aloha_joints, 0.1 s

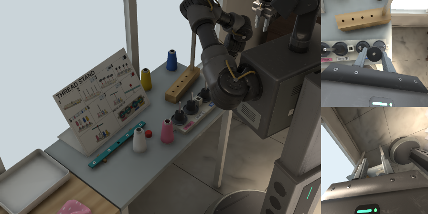R joints 120 37 -127 96 -69 21 -135, 549 -341 253, 0 0 -100, -99 -17 0, 38. L joints 110 -12 -116 112 -70 -13 37, 464 -15 180, 42 3 -91, 8 -100 0, 41. Torso joints 733. Camera -676 965 1309, 63 -38 -68, -51 -86 0
[1.919, -0.209, -2.022, 1.953, -1.223, -0.219, 0.644, 0.38, 2.090, 0.651, -2.220, 1.682, -1.211, 0.367, -2.349, 0.35, 0.733]

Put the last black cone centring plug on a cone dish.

[1.913, -0.219, -2.022, 1.901, -1.216, -0.205, 0.605, 0.32, 2.089, 0.651, -2.220, 1.680, -1.211, 0.367, -2.351, 0.35, 0.733]
